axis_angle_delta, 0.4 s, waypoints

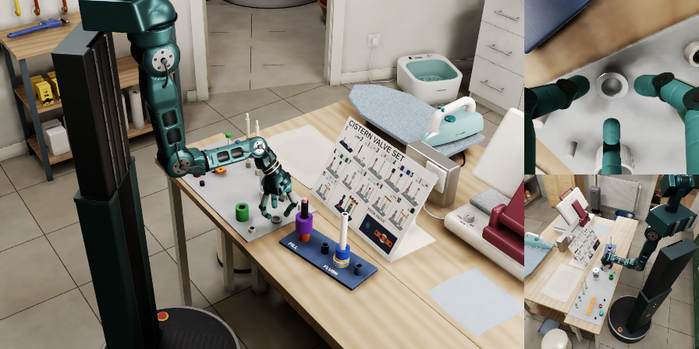R 374 162 52, 0 0 -100, -98 19 0, 48, tips 0 -32 152, 28 16 152, -28 16 152. Base. Camera 620 -1556 1431, -14 80 -58, 99 16 -1

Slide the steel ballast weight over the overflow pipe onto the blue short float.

position: 0.0 0.0 -2.8; rotation: -0.01 0.96 0.30 0.1; gripper: 3.6; thumb: 0.0 0.5 0.1; index: -0.6 -0.3 0.0; middle: 0.6 -0.3 0.0
base: 0.0 0.0 0.0
